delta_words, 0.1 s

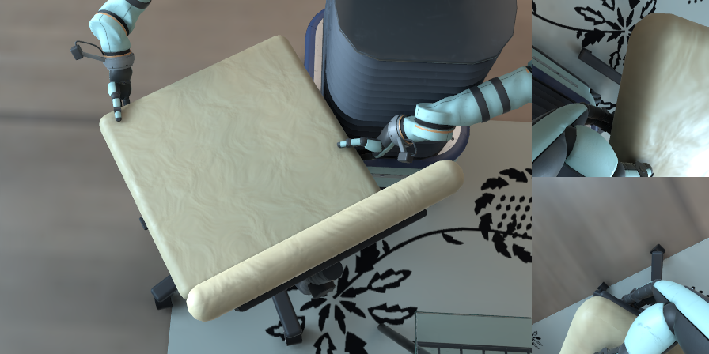R -326 1362 631, 12 10 -99, -2 99 10, 57, tips 13 7 105, 18 78 107, 4 76 106. L 141 1355 568, -99 13 8, -13 -99 3, 56, tips 21 -13 104, 19 -82 104, 5 -82 106. Camera 1807, -1 94 35, 100 1 0

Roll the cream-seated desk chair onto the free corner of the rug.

R right 2 away 8 tipaway 0 close 15t504537491i498487501m500484497 L right 3 up 5 away 8 tipaway 1 tipright 1 close 14t494470491i498532498m498522497
